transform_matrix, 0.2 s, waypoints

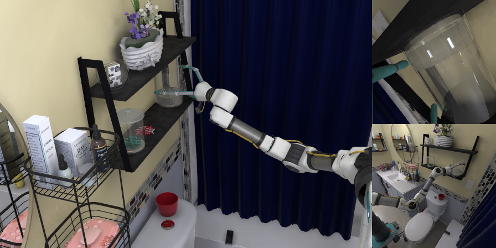R 831 -621 1360, 88 -47 0, 23 44 87, 169, tips 0 -67 199, 120 69 177, -58 34 199. Base. Camera 217 1018 2079, 30 -83 -47, -95 -31 -4
matrix: 0.413 0.235 0.880 0.831 0.763 0.439 -0.475 -0.621 -0.498 0.867 0.002 1.360; gripper: 0.169; thumb: 0.000 -0.067 0.199; index: 0.120 0.069 0.177; middle: -0.058 0.034 0.199
base: 0.000 0.000 0.000

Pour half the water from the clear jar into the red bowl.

matrix: 0.413 0.234 0.880 0.842 0.763 0.439 -0.474 -0.625 -0.497 0.868 0.002 1.360; thumb: 0.000 -0.068 0.199
